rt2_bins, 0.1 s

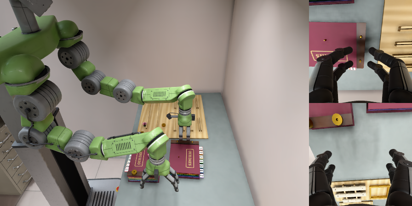R 472 -265 110, 0 0 -100, 99 -14 0, 126, tips 18 -72 147, 18 72 147, -18 71 147, -18 -72 147. L 609 26 100, 0 -1 -100, 14 99 -1, 34, tips 18 25 146, 18 -25 146, -18 -25 146, -18 25 146. Base. Camera 508 -811 904, -4 82 -57, 100 0 -7

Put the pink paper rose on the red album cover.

0 130 133 128 128 128 130 0 128 128 128 128 128 128 128 128 128 128 128 128 127 135 128 128 128 129 185 128 128 128 128 128 128 128 128 128 128 128 128 128 127 126
